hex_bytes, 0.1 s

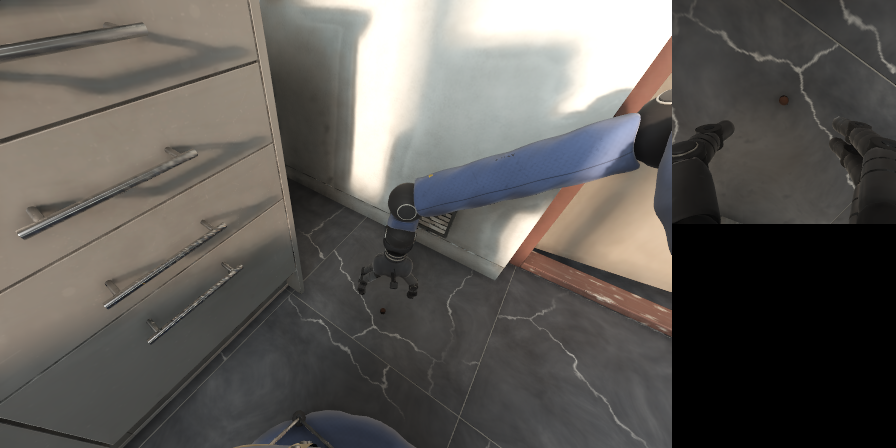R 157 777 474, -1 100 0, -98 -1 17, 129, tips 0 -78 177, 15 74 178, -15 74 178. Base. Head 10 45. Camera 867, 0 71 70, 100 0 0

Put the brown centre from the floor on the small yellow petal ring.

80080080080080080042680081D8038007CA8028007CE803800800800800800
